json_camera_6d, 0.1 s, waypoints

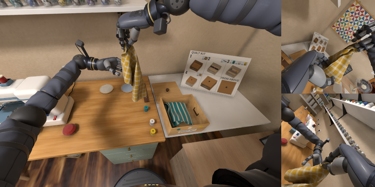R -60 -185 406, -28 38 88, -92 -36 -14, 0, tips 14 39 125, 22 50 126, 7 50 127, -12 47 122, -27 49 110. L -86 -110 503, 73 59 -34, -67 55 -50, 42, tips 15 -18 124, 21 -75 125, 4 -76 125, -13 -76 122, -27 -78 110. Base. Head -8 48. Camera 657, 0 -67 -74
{"right": {"position": [-0.060, -0.185, 0.406], "rotation": [-0.262, 0.853, -0.451, -0.924, -0.356, -0.138], "gripper": 0.000, "thumb": [0.014, 0.039, 0.125], "index": [0.022, 0.050, 0.126], "middle": [0.007, 0.050, 0.127], "ring": [-0.012, 0.047, 0.122], "little": [-0.027, 0.049, 0.110]}, "left": {"position": [-0.086, -0.110, 0.503], "rotation": [0.107, -0.592, -0.799, -0.670, 0.551, -0.498], "gripper": 0.042, "thumb": [0.015, -0.018, 0.124], "index": [0.021, -0.075, 0.125], "middle": [0.004, -0.076, 0.125], "ring": [-0.013, -0.076, 0.122], "little": [-0.027, -0.078, 0.110]}, "base": [0.000, 0.000, 0.000], "head": [-0.139, 0.836]}

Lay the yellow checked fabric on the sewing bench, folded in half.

{"right": {"position": [-0.061, -0.185, 0.406], "rotation": [-0.263, 0.853, -0.451, -0.922, -0.360, -0.144], "gripper": 0.000, "thumb": [0.019, 0.073, 0.107], "index": [0.019, 0.029, 0.116], "middle": [0.006, 0.038, 0.120], "ring": [-0.012, 0.047, 0.122], "little": [-0.028, 0.050, 0.110]}, "left": {"position": [-0.085, -0.110, 0.503], "rotation": [0.103, -0.589, -0.802, -0.667, 0.558, -0.495], "gripper": 0.037, "thumb": [0.015, -0.021, 0.124], "index": [0.021, -0.070, 0.125], "middle": [0.004, -0.072, 0.125], "ring": [-0.013, -0.071, 0.122], "little": [-0.027, -0.076, 0.110]}, "base": [0.001, 0.000, 0.000], "head": [-0.123, 0.831]}
